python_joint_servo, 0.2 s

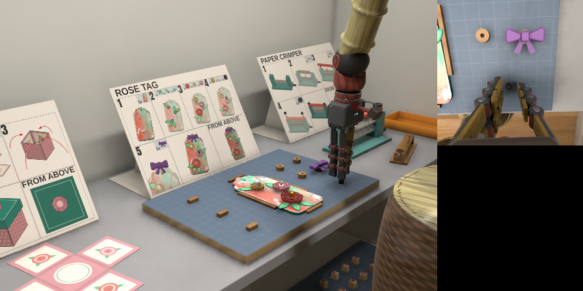R joints 26 16 40 100 2 25 -30, 466 -211 62, 1 1 -100, 5 -100 -1, 26. Torso joints 259. Camera -246 859 582, 70 -63 -34, -67 -74 -1
arm.servo_j([0.458, 0.271, 0.694, 1.741, 0.027, 0.430, -0.530])
arm.gripper.move(0.026)
torso.move(0.259)

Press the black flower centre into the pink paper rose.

arm.servo_j([0.460, 0.277, 0.697, 1.739, 0.030, 0.424, -0.534])
